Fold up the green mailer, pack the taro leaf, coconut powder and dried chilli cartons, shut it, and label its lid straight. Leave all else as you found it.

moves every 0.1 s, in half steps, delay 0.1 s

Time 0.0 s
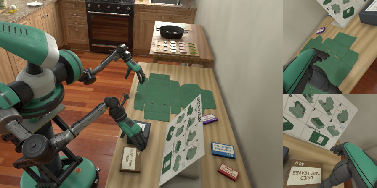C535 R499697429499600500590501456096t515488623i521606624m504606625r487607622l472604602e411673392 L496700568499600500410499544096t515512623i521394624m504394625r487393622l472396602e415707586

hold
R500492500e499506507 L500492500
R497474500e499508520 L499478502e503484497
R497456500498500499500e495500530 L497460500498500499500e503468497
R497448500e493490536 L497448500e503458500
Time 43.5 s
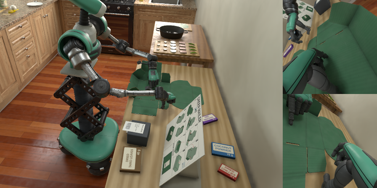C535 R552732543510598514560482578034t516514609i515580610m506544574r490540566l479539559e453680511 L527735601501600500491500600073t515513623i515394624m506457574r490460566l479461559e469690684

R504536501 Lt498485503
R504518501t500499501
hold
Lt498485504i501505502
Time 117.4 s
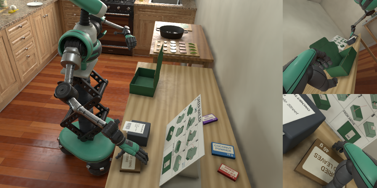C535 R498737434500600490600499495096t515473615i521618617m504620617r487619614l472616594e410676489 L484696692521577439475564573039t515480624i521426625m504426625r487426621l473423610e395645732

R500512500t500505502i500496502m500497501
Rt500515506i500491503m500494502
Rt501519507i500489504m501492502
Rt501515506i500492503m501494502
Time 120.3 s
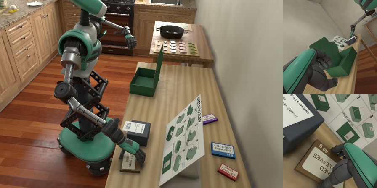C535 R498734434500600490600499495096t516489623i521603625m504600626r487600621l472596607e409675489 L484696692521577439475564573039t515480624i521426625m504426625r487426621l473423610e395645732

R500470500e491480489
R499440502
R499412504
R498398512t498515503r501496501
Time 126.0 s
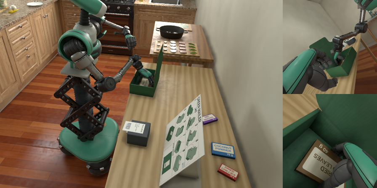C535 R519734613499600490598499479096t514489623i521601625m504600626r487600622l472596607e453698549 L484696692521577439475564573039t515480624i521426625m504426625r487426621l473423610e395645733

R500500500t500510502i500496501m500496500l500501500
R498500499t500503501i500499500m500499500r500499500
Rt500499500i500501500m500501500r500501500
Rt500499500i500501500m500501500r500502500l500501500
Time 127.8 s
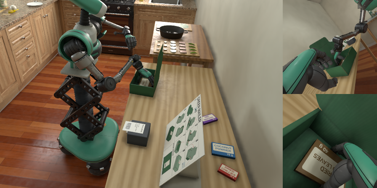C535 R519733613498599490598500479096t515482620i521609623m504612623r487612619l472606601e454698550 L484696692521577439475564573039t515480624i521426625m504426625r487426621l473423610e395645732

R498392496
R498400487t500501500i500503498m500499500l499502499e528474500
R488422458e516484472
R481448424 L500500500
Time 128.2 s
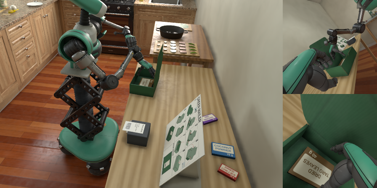C535 R519711611499600490598499479096t515483621i521608623m504611623r487612619l473605601e459693548 L484696692521577439475564572039t515480624i521426625m504426625r487426621l473423610e395645733

R476468401l499503498
R474476397
R477482397
R483486396
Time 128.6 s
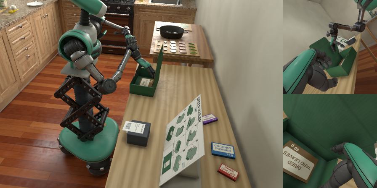C535 R514704591499600491598499479096t515484621i521608623m504611623r487612619l472608600e452695531 L484696692521577439475564573039t515480624i521426625m504426625r487426621l473423610e395645732

R487490395e456490416
R491494393e452484415
R494496393
R495498394
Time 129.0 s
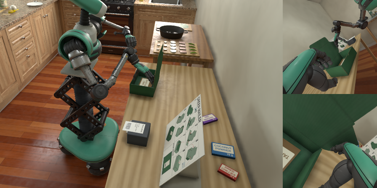C535 R511702568498600490598500479096t515484621i521608623m504610623r487612619l472608600e442692514 L484696692521577439475564572039t515480624i521426625m504426625r487426621l473423610e395645733

R495498394
R494496395
R494496395
R495496401
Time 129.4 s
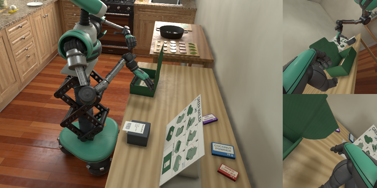C535 R510702545498600491598500479096t515484621i521608623m504610623r487612619l472608600e428686500 L484696692521577439475564572039t515480624i521426625m504426625r487426621l473423610e395645733

R498498438e462470465
R500498479
hold
hold
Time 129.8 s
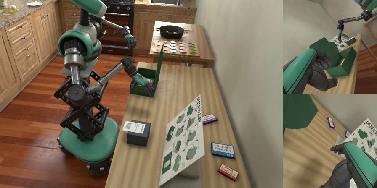C535 R509701534498600491598500479096t515484621i521608623m504610623r487612619l472608600e423682495 L484696692521577439475564573039t515480624i521426625m504426625r487426621l473423610e395645733

hold
hold
R500502497498500499500
R500502494e495492493
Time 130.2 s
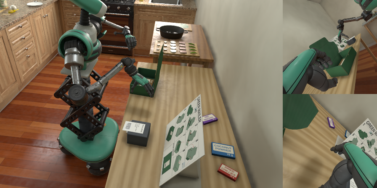C535 R510701534498600490598500478096t515484621i521608623m504610623r487612619l472608600e422682495 L484696692521577439475564573039t515480624i521426625m504426625r487426621l473423610e395645733

R502504488498502496500e492482485
R504504483497502495500e487472478
R501506477495502493500e481464473
R500508472496502492500e476452469
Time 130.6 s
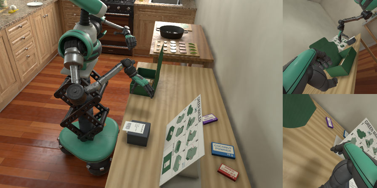C535 R510702531501599488597496477096t515484621i521608623m504610623r487612619l472608600e420677491 L484696692521577439475564573039t515480624i521426625m504426625r487426621l473423610e395645733

R499510467496500492500e473442467
R498510465495500490500e472430465
R495510462496500492500e475418468
R491510458497500495500e471412470
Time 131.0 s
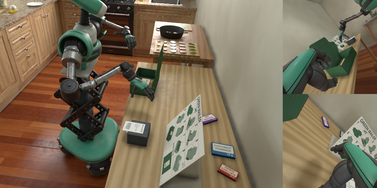C535 R510704524507599485597489477096t515484621i521608623m504610623r487612619l472608600e414662483 L484696692521577439475564573039t515480624i521426625m504426625r487426621l473423610e395645733

R487512457497498495500e473404477
R482510459498496496500
R478508458500496497500
R474506460501496498500
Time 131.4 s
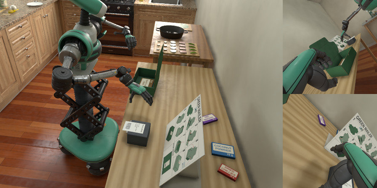C535 R507707515511598483597486479096t515484621i521608623m504610623r487612619l472608600e409646480 L484696692521577439475564573039t515480624i521426625m504426625r487426621l473423610e395645732

R470504461503496503500
R467500462503498505500e492396519
R464498465503500505500e496398526
R463496469505500507500e501404533
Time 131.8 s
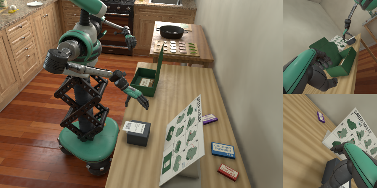C535 R500707506509598485597488481096t515484621i521608623m504610623r487612619l472608600e406617484 L484696692521577439475564573039t515480624i521426625m504426625r487426621l473423610e395645733

R465494470505500510500e503412537
R465492473505500510500e506422539
R467492477504500508500e508432541
R471488481504502508500e509442539
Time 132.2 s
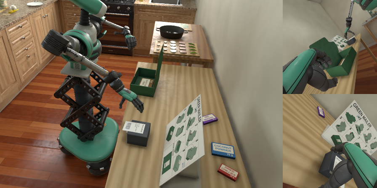C535 R492706500504599489598494480096t515484621i521608623m504610623r487612619l472608600e407600492 L484696692521577439475564573039t515480624i521426625m504426625r487426621l473423610e395645733

R476490485504502508500e510452535
R482490487503502505500e509462529
R487494491502502504500
R492496494
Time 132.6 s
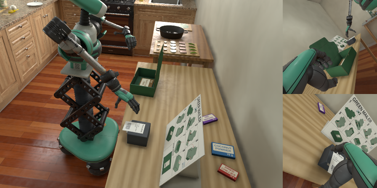C535 R487704497499600491598499479096t515484621i521608623m504610623r487612619l472608600e409592498 L484696692521577439475564573039t515480624i521426625m504426625r487426621l473423610e395645732

R497498497
hold
hold
hold
B499498503
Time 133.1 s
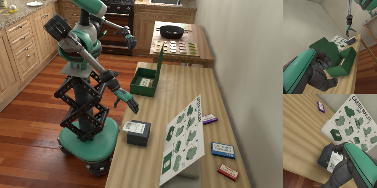C535 R486704496498600491598500478096t515484621i521608623m504610623r487612619l472608600e409591498 L484696692521577439475564573039t515480624i521426625m504426625r487426621l473423610e395645732

B497495508
B495491513
B493488517
B491485522
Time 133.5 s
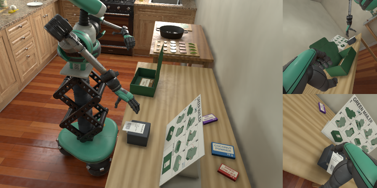C535 R488704496499600491598500482096t515484621i521608623m504610623r487612619l472608600e410591495 L479696691523577440473564572039t515480624i521426625m504426625r487426621l473423610e389645729

B490482526
B488479530
B487476534
B485474539
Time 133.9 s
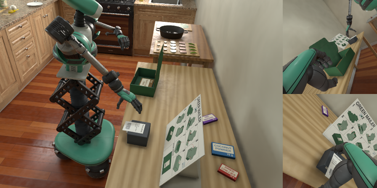C535 R492704496499600491600500490096t515484621i521608623m504610623r487612619l472608600e415591488 L466696689528577442467564569039t515480624i521426625m504426625r487426621l473423610e372645719

B484471542
B483468546
B482465549
B481464553
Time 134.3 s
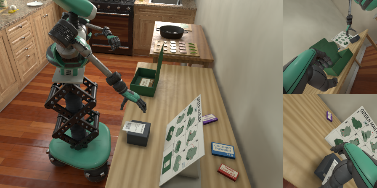C535 R499704496501600491600500504096t515484621i521608623m504610623r487612619l472608600e423591477 L446696684536577446458564564039t515480624i521426625m504426625r487426621l473423610e350645700

B479462555
B478459558
B478457561
B478456563
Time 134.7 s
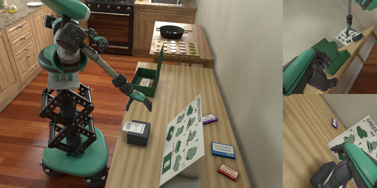C535 R506703497502600491598500521096t515484621i521608623m504610623r487612619l472608600e435591466 L422696673544576453447564555039t515480624i521426625m504426625r487426621l473423610e324645673

B477455565
B476454566
B475453568
B475452569
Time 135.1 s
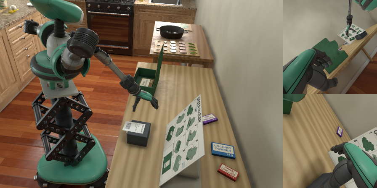C535 R515704500504600492591500540096t515484621i521609623m504610623r487612619l472608600e452591456 L397696656553577463437564544039t515480624i521426625m504426625r487426621l473423610e302645636

Ri500503498 B475451569
B475451569
B475451570
B475451570
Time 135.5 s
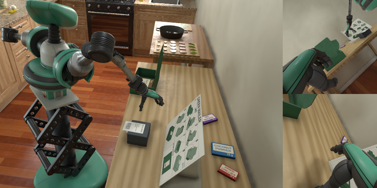C535 R523704504505600493583500556096t515484621i521608623m504610623r487612619l472608600e466591450 L378696636559577473430564532039t515480624i521426625m504426625r487426621l473423610e290645605

B475452569
B475452568
B476453567
B476454566
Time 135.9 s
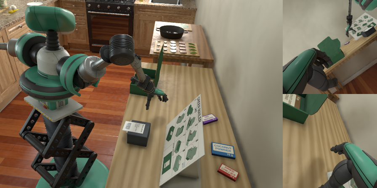C535 R531704512507600494567500574096t515484621i521608623m504610623r487612619l472608600e491591445 L360696606563576488425564515039t515480624i521426625m504426625r487426621l473423610e280645550

B477456564
B477457562
B478458560
B479460557
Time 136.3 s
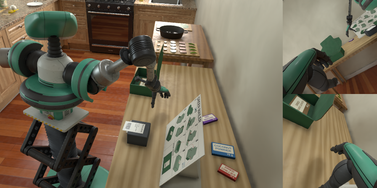C535 R535704518508600495554500584096t515484621i521608623m504610623r487612619l472608600e505591446 L351696583564577498423564502039t515480624i521426625m504426625r487426621l473423610e282645519

B480462554
B481465551
B482467548
B484470544
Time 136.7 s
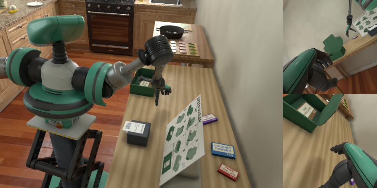C535 R539704526508600497538500592096t515484621i521608623m504610623r487612619l472608600e524591449 L346696557564577510424564488039t515480624i521426625m504426625r487426621l473423610e291645476

B485472540
B486475536
B487478533
B489481529
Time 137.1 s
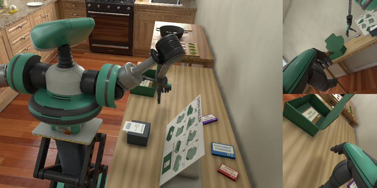C535 R541704530509600498529500596096t515484621i521608623m504610623r487612619l472608600e532591452 L346696542562577516426564481039t515480624i521426625m504426625r487426621l473423610e297645459

B491483524
B492486519
B494490515
B496493510
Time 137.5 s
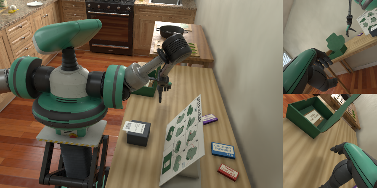C535 R542704533509600498522500598096t515484621i521608623m504610623r487612619l472608600e539591456 L346696531561577521427564475039t515480624i521426625m504426625r487426621l473423610e305645442

B498496505
hold
hold
hold
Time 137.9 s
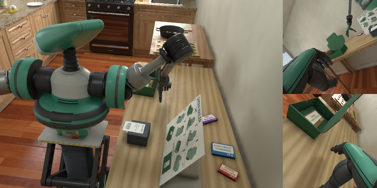C535 R542704534509600498521500598096t515484621i521608623m504610623r487612619l472608600e540591456 L346696530561577521428564475039t515480624i521426625m504426625r487426621l473423610e306645440

hold
hold
R547494503
R591490507
R610486507
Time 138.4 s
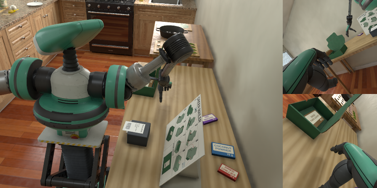C535 R548703534509600499521500598096t515484621i521608623m504610623r487612619l472608600e539590457 L346696530561577521428564475039t515480624i521426625m504426625r487426621l473423610e306645440

R610486507
R611486508
R610488507
R609488501500500500500
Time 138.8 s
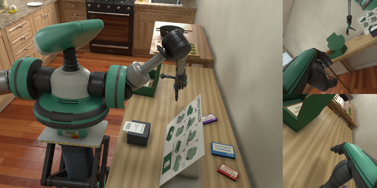C535 R572700536509600498521500598096t515484621i521608623m504610623r487612619l472608600e539590463 L346696530561577521428564475039t515480624i521426625m504426625r487426621l473423610e306645440

R609490492
R609492482
R606496474
R602498460
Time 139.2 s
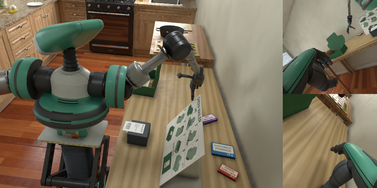C535 R595698533508600498520500598096t515484621i521608623m504610623r487612619l472608600e543596468 L346696530561577521428564475039t515480624i521426625m504426625r487426621l473423610e306645440

R598500449501498498500
R594502441
R587506435
R575510424
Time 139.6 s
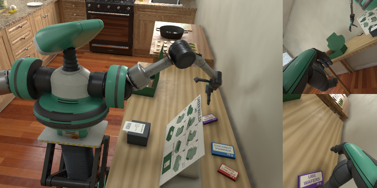C535 R616698522508600499519500598096t515484621i521608623m504610623r487612619l472608600e550606465 L346696530561577521428564475039t515480624i521426625m504426625r487426621l473423610e306645440

R561514413
R542518401
R523522396
R504524396
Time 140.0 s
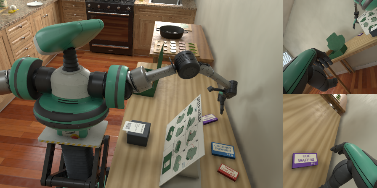C535 R627702502509600499519499598096t515484621i521608623m504610623r487612619l472608600e553612457 L346696530561577521428564475039t515480624i521426625m504426625r487426621l473423610e306645440

R491526396
R490526394
R487528395
R487530395
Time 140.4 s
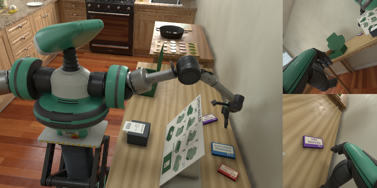C535 R626707482509600499519499598096t515484621i521608623m504610623r487612619l472608600e553612449 L346696530561577521428564475039t515480624i521426625m504426625r487426621l473423610e306645440

R487528395499498502500
R487528395
R486526402
R491518440
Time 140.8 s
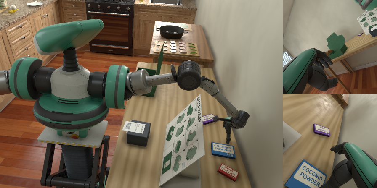C535 R623713460509600499518499598096t515484621i521608623m504610623r487612619l472608600e553614442 L346696530561577521428564475039t515480624i521426625m504426625r487426621l473423610e306645440

R497506479
hold
hold
R502528507497502500500
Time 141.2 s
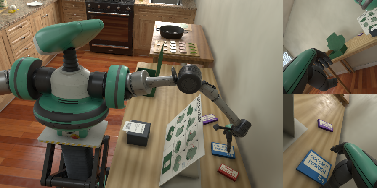C535 R622715452508600499518500598096t515484621i521608623m504610623r487612619l472608600e553616441 L346696530561577521428564475039t515480624i521426625m504426625r487426621l473423610e306645440

R502560513500504500500
R502576513500504500500
R502570507
R500554503500502500500
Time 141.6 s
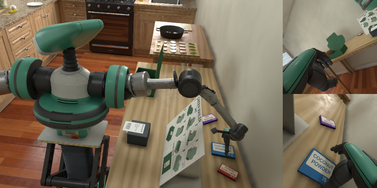C535 R622727454508600498520500598096t515484621i521608623m504610623r487612619l472608600e556626442 L346696530561577521428564475039t515480624i521426625m504426625r487426621l473423610e306645440

R499536502
R500528500
R500526500
R500518500i501505498
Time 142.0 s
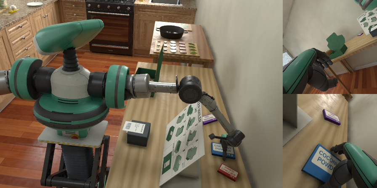C535 R623735454508600499521499598096t515483620i521609623m504611622r487612619l472608600e557632443 L346696530561577521428564475039t515480624i521426625m504426625r487426621l473423610e306645440

Ri501505497
Ri501505497m500501501
Ri500503497
R498514499i500503497
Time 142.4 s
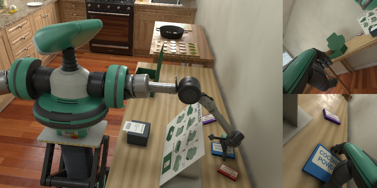C535 R623735454509600499521499598096t515483620i521611622m504610622r487612619l472608600e557632443 L346697530561576521428564475039t515480624i521426625m504426625r487426621l473423610e306645440

R498504499i500504496
R500496500t500498499i500506496m500503500r500502499l500502498
Ri500501498
Ri500499500m500503499l500503498
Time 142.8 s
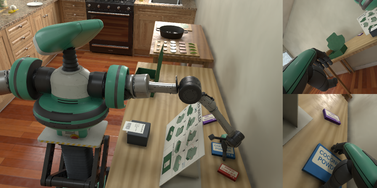C535 R623735454508600499521500598096t515483620i521615619m504612623r487613618l472608600e557631443 L346696530561577521428564475039t515480624i521426625m504426625r487426621l473423610e306645440

Rm500500499l500503498
hold
Rt500503502i500499501m500495502r500497502l500493504
Rt500505503i500497502m500495503r500495503l500491506
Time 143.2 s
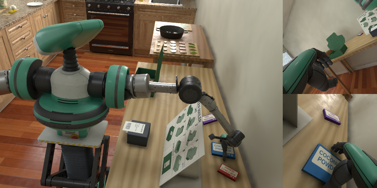C535 R622734454508600498521500598096t515481619i521613620m504613622r487614618l472610598e557631443 L346696530561577521428564475039t515480624i521426625m504426625r487426621l473423610e306645440

Ri500496503m500495503r500495503l500493504
Rt500505502i500495503m500494502r500494502l500498501
Rt500506502i500494503m500493501r500494501l500498501
Ri500494503l500496502
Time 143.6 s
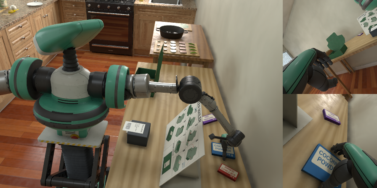C535 R623734454508600499521500598096t515487622i521608623m504608625r487607621l473600605e557631443 L346696530561577521428564475039t515480624i521426625m504426625r487426621l473423610e306645440

Ri500495502r500494500l500495503
Ri500496502m500494501r500494500l500495502
Ri500496501m500494501r500494500l500496502
Rt500505501i500496500m500494500r500494500
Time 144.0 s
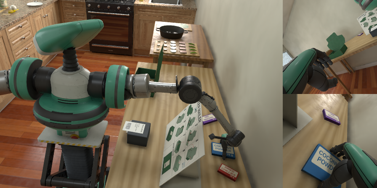C535 R623734454508600499521500598096t515490624i521602625m504604625r487599621l473594607e557631443 L346696530561577521428564475039t515480624i521426625m504426625r487426621l473423610e306645440

Rt500508501i500495500m500494500r500494500l500493502
Ri500496500r500494500l500492501
Rt500506500i500495500m500494500r500494500
Rt500503500i500495500m500494500r500499500l500495500
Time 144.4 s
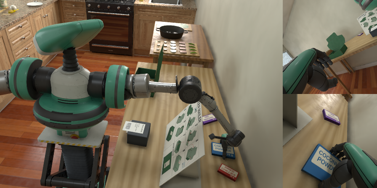C535 R623734454508600498521500598089t515495624i521598625m504598625r487594621l473587609e557630443 L346696530561577521428564475039t515480624i521426625m504426625r487426621l473423610e306645440

Rt500501500i500494500m500494500l500495500
Ri500494500m500494500l500494500
Ri500493501m500494501l500495500
Ri500493501m500500501l500495500
Ri500493501l500495500
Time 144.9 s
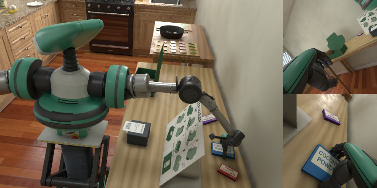C535 R623734454508600499521499598084t515494624i521594625m504592625r487593621l473578609e557631443 L346696530561577521428564475039t515480624i521426625m504426625r487426621l473423610e306645440

Rm500501500l500495500
Rt500506501i500499500m500499499r500499500l499508501
Rt500513502i500496501m500497500r500498500l500515500
Rt501519502i500492501m500495500r500497500
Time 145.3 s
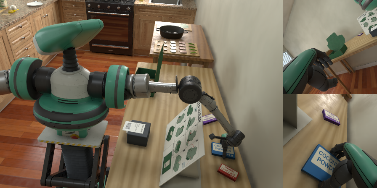C535 R623734454508600499521499598083t515495624i521593625m504593625r487593621l472579610e557631443 L346696530561577521428564475039t515480624i521426625m504426625r487426621l473423610e306645440

Rt501519502i500490501m500494500
Rr500496500
R500504500t500517501
Rt500516501
hold
